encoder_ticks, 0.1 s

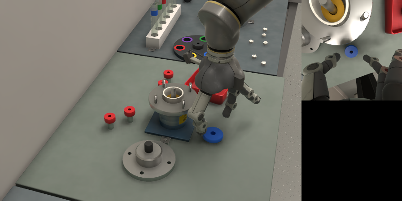R joints -16 8 -28 131 -7 49 92, 432 -71 64, 0 0 -100, -50 -86 1, 69, tips 0 -47 176, 30 123 159, 0 45 178, -30 123 159. Torso joints 665. Camera 325 706 711, 26 -75 -61, -95 -31 -2
1867,2144,1730,3539,1965,2601,3090,69,0,-47,176,30,123,159,0,45,178,-30,123,159,665

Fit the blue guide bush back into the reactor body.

1867,2144,1731,3539,1965,2602,3090,68,0,-46,176,30,126,156,0,44,178,-30,125,157,665
